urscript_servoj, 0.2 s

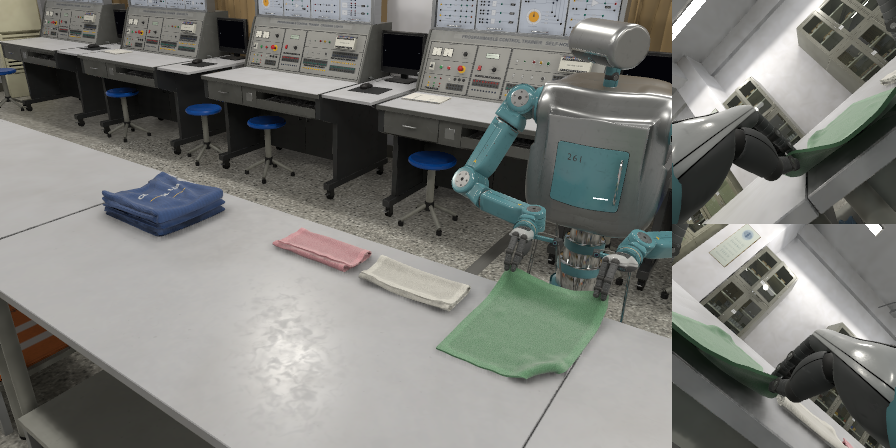R joints 33 24 -69 105 -53 -66 86, 532 -57 859, 75 4 -66, 66 4 75, 0, tips 17 35 125, 22 48 125, 5 47 125. L joints 4 19 -26 112 -51 -31 65, 532 165 859, 75 -4 -66, -66 4 -75, 0, tips 16 -33 125, 22 -48 125, 4 -46 125. Torso joints 285. Base. Camera 1854 376 1598, -72 -55 -42, -61 79 0
servoj([0.5782, 0.4137, -1.2064, 1.8295, -0.9181, -1.1459, 1.5030]) # right
rq_move(255) # right
set_thumb([0.017, 0.035, 0.125]) # right
set_index([0.022, 0.048, 0.125]) # right
set_middle([0.005, 0.047, 0.125]) # right
servoj([0.0630, 0.3376, -0.4544, 1.9549, -0.8939, -0.5344, 1.1378]) # left
rq_move(255) # left
set_thumb([0.016, -0.033, 0.125]) # left
set_index([0.022, -0.048, 0.125]) # left
set_middle([0.004, -0.046, 0.125]) # left
set_torso([0.285])
set_base([0.000, 0.000, 0.0000])

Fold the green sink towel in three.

servoj([0.6081, 0.4309, -1.1675, 1.9172, -0.7779, -1.1677, 1.3896]) # right
set_thumb([0.020, 0.071, 0.107]) # right
set_index([0.018, 0.025, 0.112]) # right
set_middle([0.005, 0.036, 0.119]) # right
servoj([0.1415, 0.4241, -0.5110, 2.0466, -0.6571, -0.6895, 1.0017]) # left
rq_move(254) # left
set_thumb([0.020, -0.068, 0.107]) # left
set_index([0.017, -0.024, 0.112]) # left
set_middle([0.006, -0.035, 0.118]) # left
